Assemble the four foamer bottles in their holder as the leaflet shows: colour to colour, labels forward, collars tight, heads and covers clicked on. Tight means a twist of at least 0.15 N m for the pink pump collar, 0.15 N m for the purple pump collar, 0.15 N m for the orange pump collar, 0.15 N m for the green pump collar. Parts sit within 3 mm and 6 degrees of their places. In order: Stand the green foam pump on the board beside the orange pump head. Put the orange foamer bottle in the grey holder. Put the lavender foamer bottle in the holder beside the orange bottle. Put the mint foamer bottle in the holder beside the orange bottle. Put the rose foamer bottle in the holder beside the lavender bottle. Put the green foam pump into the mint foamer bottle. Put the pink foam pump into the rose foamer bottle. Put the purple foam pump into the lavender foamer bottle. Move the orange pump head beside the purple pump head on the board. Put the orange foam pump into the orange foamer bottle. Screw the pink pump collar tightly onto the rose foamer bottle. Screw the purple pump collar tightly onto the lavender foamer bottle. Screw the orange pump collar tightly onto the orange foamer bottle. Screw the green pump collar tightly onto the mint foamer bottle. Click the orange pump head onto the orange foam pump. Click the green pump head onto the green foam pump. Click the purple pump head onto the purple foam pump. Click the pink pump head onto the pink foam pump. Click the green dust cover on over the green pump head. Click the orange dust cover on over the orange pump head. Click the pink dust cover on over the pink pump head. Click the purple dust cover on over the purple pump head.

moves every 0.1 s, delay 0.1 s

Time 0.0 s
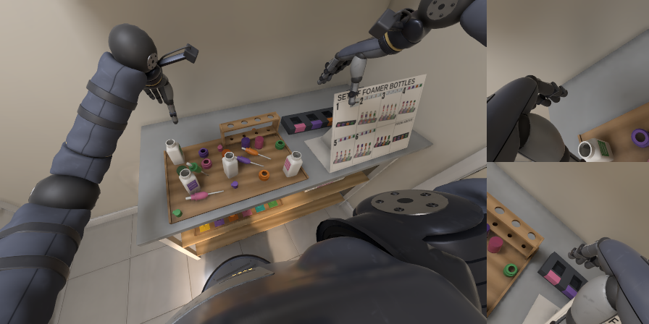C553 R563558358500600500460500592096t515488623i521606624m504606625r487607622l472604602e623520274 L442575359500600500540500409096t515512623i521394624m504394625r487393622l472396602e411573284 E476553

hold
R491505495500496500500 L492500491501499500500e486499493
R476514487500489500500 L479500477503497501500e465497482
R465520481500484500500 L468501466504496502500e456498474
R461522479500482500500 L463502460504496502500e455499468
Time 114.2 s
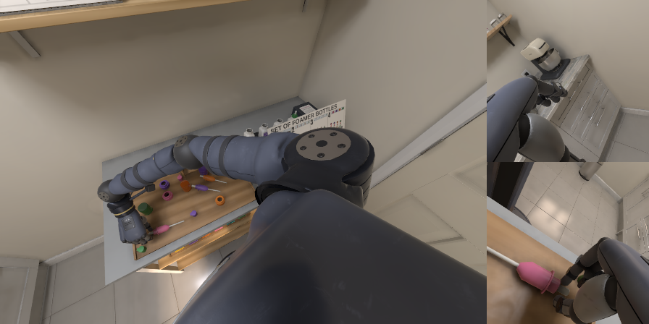C555 R408666283500600500541500409004t515532625i516558626m506544574r490540566l478539560e463584318 L359577203467594510590534474096t515512623i521394624m504394625r487393622l472396602e426529116 E446555

Rt500505500i501493500
Rt500506500i501494499
Rt500504499i501494498r500500499l501500499
Rt500506498i500495498m500500497r500500497l501500498
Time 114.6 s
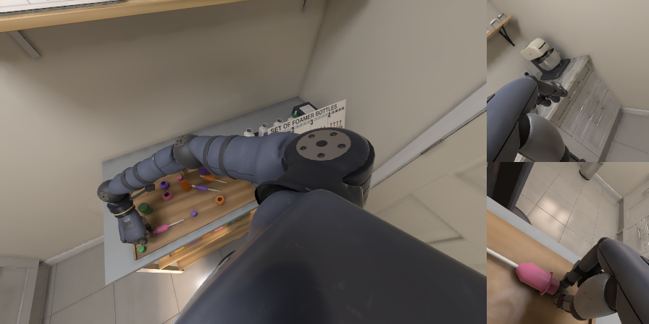C555 R408665283500600500541500409001t515533626i517553626m506544574r490540566l479539560e463584318 L359577203467594510590534474096t515512623i521394624m504394625r487393622l472396602e426529116 E446555

Rl500500497
Ri500498499m500500497r500500497
Rt501507498m500500497l500500498
hold
Rm500500498r500501498l500501498
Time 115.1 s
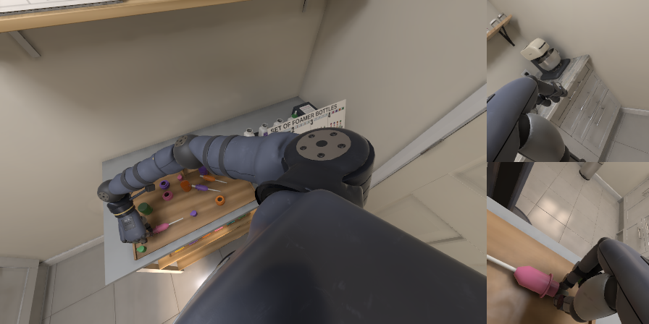C555 R408665283500600500541500409001t515532625i517552626m506544569r490540562l479539556e463584318 L359577203467594510590534474096t515512623i521394624m504394625r487393622l472396602e426529116 E446555

hold
R500500499
hold
hold
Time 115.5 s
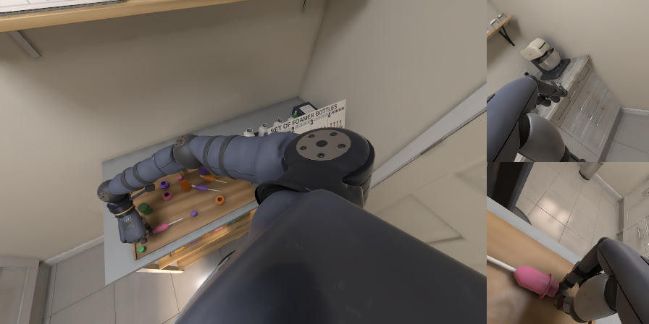C555 R408665283500600500541500409001t515532625i517552626m506544569r490541561l478540555e463584318 L359577203467594510590534474096t515512623i521394624m504394625r487393622l472396602e426529116 E446555

hold
R503486504499502501500e505490517
R508473509499506502500
R518472521499514504500
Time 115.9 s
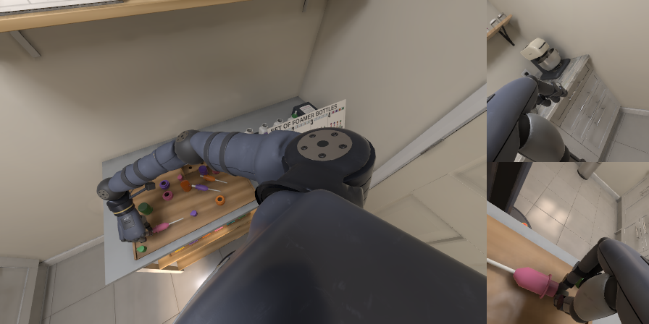C555 R410660285499600500537500407001t515532625i517552626m506544569r490541561l478540555e466580326 L359578203467594510590534474096t515512623i521394624m504394625r487393622l472396602e427529116 E446555

R528476531498521506500
R534479538498525507500e562484559
R536483539499526507500e567482550
R536485538500526508500e570482540
